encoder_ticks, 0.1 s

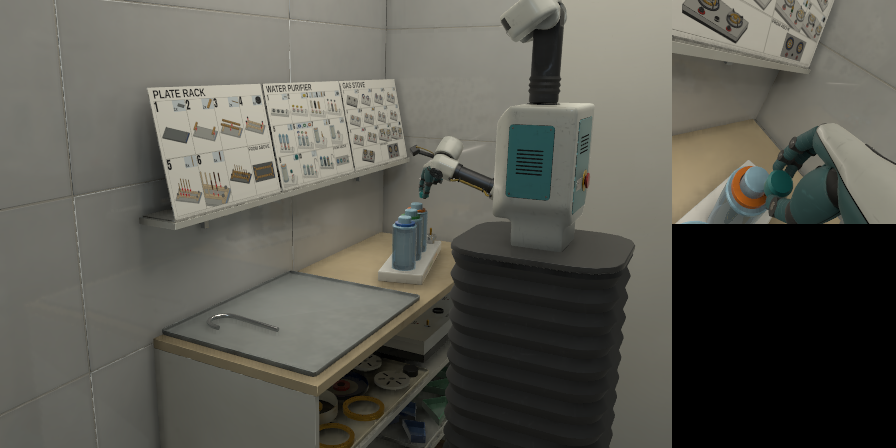R joints 12 47 103 6 -79 68, 490 -547 247, 29 -11 -95, 49 -83 25, 24, tips 15 26 124, 24 65 126, 6 65 125, -10 43 56, -22 42 50. Torso joints 425. Base. Camera -352 1434 654, 50 -83 -24, -86 -51 0
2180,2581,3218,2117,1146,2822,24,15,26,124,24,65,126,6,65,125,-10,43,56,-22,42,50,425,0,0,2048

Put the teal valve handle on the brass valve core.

2216,2635,3081,2233,1272,2745,9,17,47,118,22,54,123,6,55,122,-10,43,56,-22,42,50,425,0,0,2048
